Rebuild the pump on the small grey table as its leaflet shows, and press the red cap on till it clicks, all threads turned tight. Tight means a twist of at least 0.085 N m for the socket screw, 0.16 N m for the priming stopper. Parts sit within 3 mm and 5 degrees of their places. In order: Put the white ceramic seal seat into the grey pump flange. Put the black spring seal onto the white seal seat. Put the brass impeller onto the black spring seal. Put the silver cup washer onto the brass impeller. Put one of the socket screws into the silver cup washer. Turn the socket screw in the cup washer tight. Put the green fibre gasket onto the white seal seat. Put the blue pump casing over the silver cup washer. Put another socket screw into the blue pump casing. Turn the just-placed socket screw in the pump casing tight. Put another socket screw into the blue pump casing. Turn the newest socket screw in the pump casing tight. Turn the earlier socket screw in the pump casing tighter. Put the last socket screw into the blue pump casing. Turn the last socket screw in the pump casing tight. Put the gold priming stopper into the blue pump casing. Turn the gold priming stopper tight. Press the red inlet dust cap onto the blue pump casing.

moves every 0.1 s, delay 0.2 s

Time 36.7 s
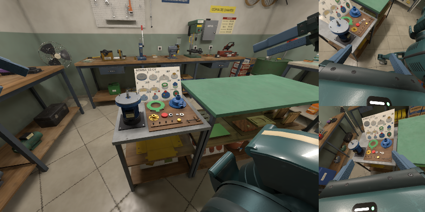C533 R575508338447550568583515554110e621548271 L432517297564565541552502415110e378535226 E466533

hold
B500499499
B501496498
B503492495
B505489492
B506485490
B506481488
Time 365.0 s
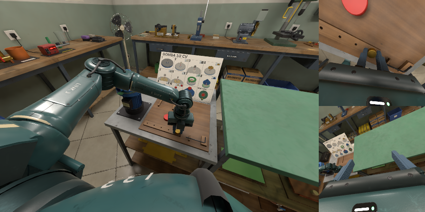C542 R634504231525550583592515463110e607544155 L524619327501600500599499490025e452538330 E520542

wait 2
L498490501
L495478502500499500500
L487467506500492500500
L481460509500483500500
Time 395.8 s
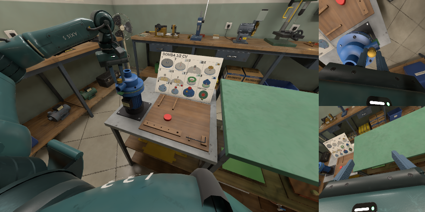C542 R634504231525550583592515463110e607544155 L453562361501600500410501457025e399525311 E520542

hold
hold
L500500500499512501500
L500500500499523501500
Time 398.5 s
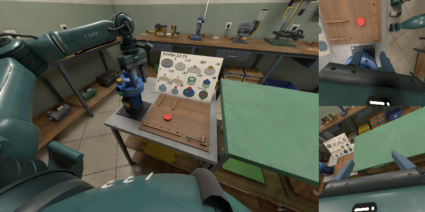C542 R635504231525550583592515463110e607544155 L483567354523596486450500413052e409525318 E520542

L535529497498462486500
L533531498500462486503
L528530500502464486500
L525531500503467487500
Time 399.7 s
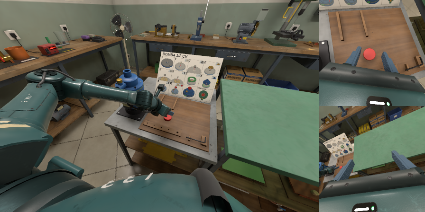C542 R634504231525550583592515463110e607544155 L513606353548573549572499431060e413546321 E520542

hold
L500500500
hold
L500501500
L501506502
L503512505
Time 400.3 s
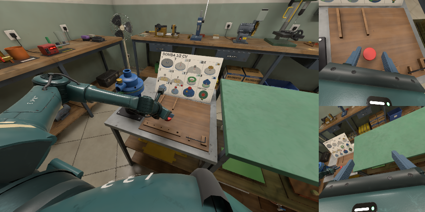C542 R634504231525550583592515463110e607544155 L513608353548572551573500432060e414548321 E520542

L503517505
L503520504
L501518503
L500513501
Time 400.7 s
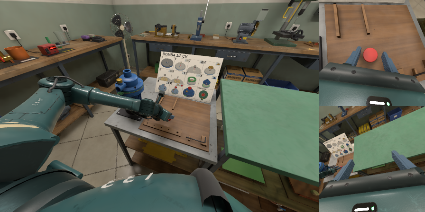C542 R634504231525550583592515463110e607544155 L514615355548572550573499432060e416552322 E520542

L501507500
L501502500500500500460
L500500500500500500460
L499500500500500500460
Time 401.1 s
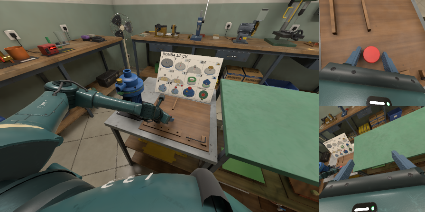C542 R634504231525550583592515463110e607544155 L514619355548572551573499432060e417554322 E520542

L499500500500500500460
L500500500500500500490
L500500500500500500490
L500500500500500500490
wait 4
L500491500
L499480500e496486501
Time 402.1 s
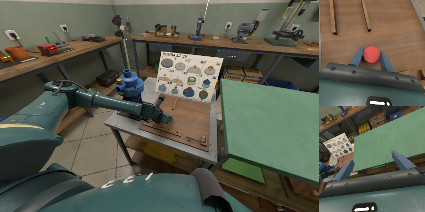C542 R634504231525550583592515463110e607544155 L514619355548572550573499432046e416554322 E520542

L495468501e492478500
L490458503e484476496
L484451503e479472492
L480448504e476472489
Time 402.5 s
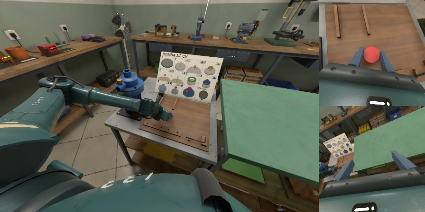C542 R634504231525550583592515463110e607544155 L512608355548572551573500432046e412546321 E520542

L476449505e474475484
L473451506499500499500e474480481
L470451507e473483478
L467452508e473486476
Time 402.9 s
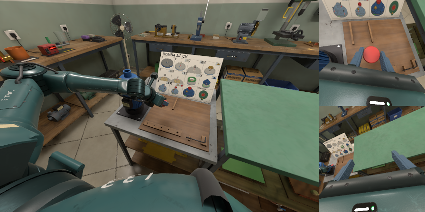C542 R635504231525550583592515463110e607544155 L503586357548572551573500432046e401535314 E520542

L465455508
L463457508
L460460509
L458462509
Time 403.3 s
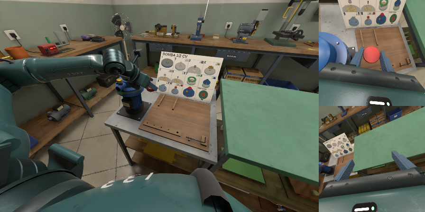C542 R634504231525550583592515463110e607544155 L488565361548572550573499432046e390531303 E520542

L456468510
L453473511
L456485509
L463496508
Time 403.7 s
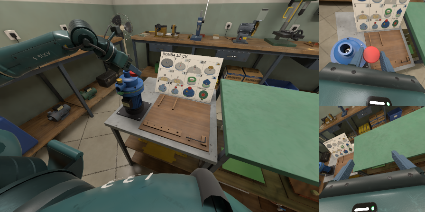C542 R635504231525550583592515463110e607544155 L468549365548572550573499432046e382532294 E520542

L475504506
L486507503
L494505501
L499502501
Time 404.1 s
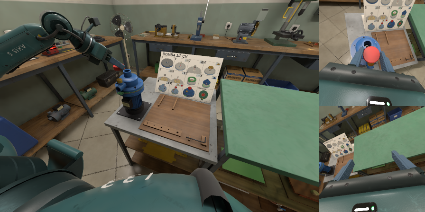C542 R634504231525550583592515463110e607544155 L454548368548572550573499432046e379535288 E520542

hold
hold
L505501507
L510501515
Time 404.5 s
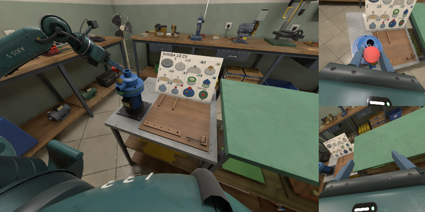C542 R634504231525550583592515463110e607544155 L454549368548572550573499432046e379535288 E520542

L514503520
L514505521
L510508516
L506510509e503497504
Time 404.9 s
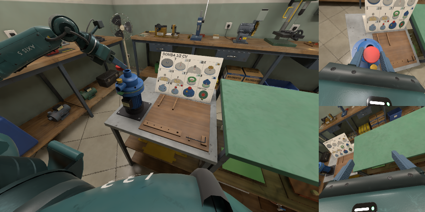C542 R634504231525550583592515463110e607544155 L458550375548572550573499432046e383533295 E520542

hold
L501501500
hold
hold
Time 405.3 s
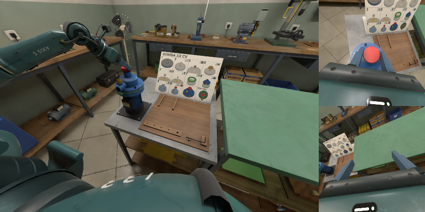C542 R635504231525550583592515463110e607544155 L461553378548572550573499432046e384532297 E520542

L500501500
L500502500
L500504500
L499505500
L499506500
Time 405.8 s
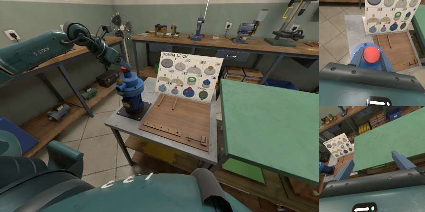C542 R634504231525550583592515463110e607544155 L461554378548572550573499432046e384532297 E520542

L500505500
L500505500
L500505500
L500505500
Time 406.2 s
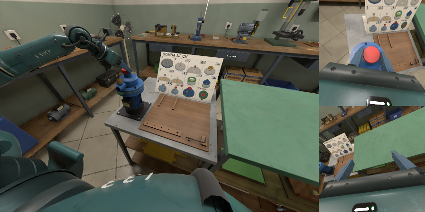C542 R635504231525550583592515463110e607544155 L461556378548572550573499432046e384533296 E520542

L500505500
L500505500
L500507500
L500509500
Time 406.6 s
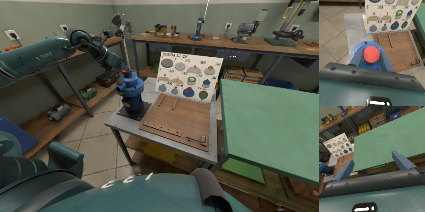C542 R634504231525550583592515463110e607544155 L461557378548571551573500432046e384533296 E520542

L500512500
L500513500
hold
L500501501499500501500
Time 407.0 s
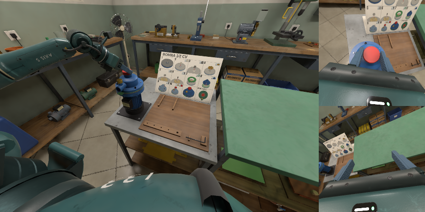C542 R634504231525550583592515463110e607544155 L461558379549570552573500432046e383534296 E520542

L499501501498500501500
hold
hold
L500501501
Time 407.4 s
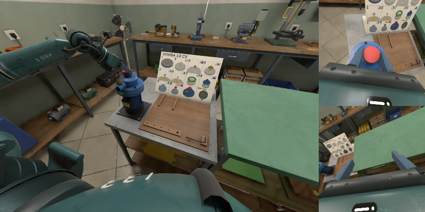C542 R634504231525550583592515463110e607544155 L461558378548571551573500432046e384534296 E520542

hold
L499500500499500500500
L499498500
L499497500499500500500
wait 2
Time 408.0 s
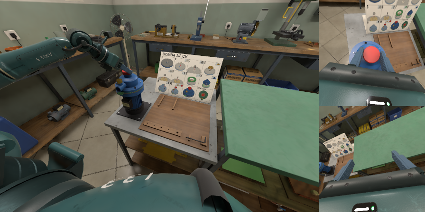C542 R634504231525550583592515463110e607544155 L461558378548572551573500432046e384534296 E520542

hold
L500500500500500500500
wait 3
L500500500500500500514
hold
hold
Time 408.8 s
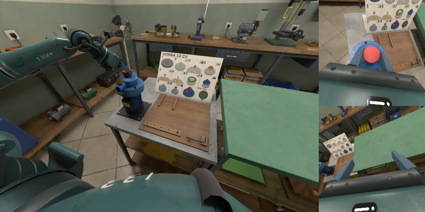C542 R634504231525550583592515463110e607544155 L461558378548572551573500432049e384534296 E520542

hold
hold
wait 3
L498490498
L494480495500500499505
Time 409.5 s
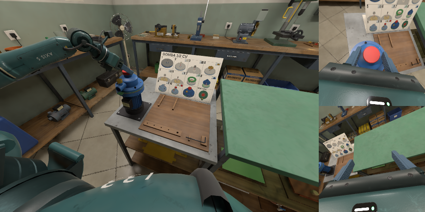C542 R634504231525550583592515463110e607544155 L461558378548572550573500432060e384534296 E520542

L488477488
L483478481500500500512
L476480473
L470481468500500500506
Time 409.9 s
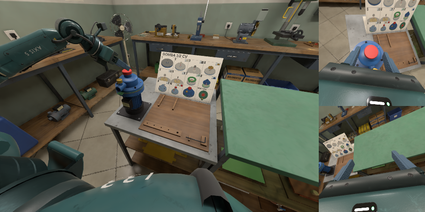C542 R635504231525550583592515463110e607544155 L456549373548572551573499432074e381534292 E520542

L468480467
L471479469
L477481474
L482485480
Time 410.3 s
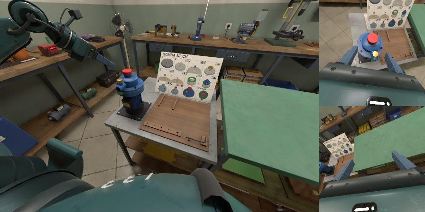C542 R635504231525550583592515463110e607544155 L444541361548571551573500432080e376537282 E520542

L488490488
L493494493
hold
hold
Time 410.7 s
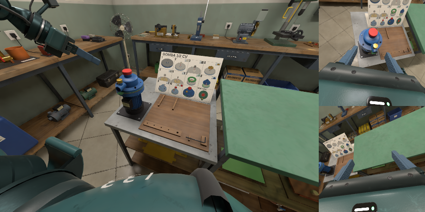C542 R634504231525550583592515463110e607544155 L437535353548572551573499432080e374540275 E520542

hold
hold
L500500500
hold
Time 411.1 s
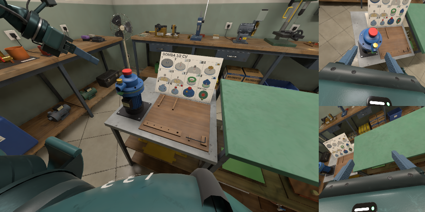C542 R634504231525550583592515463110e607544155 L437535353548572551573499432080e374539275 E520542

hold
hold
hold
hold
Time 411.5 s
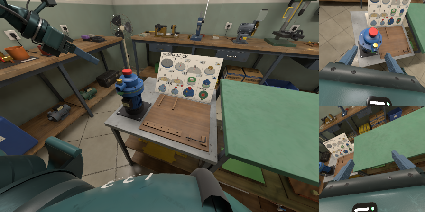C542 R634504231525550583592515463110e607544155 L437535353548572551573499432080e374539275 E520542

done
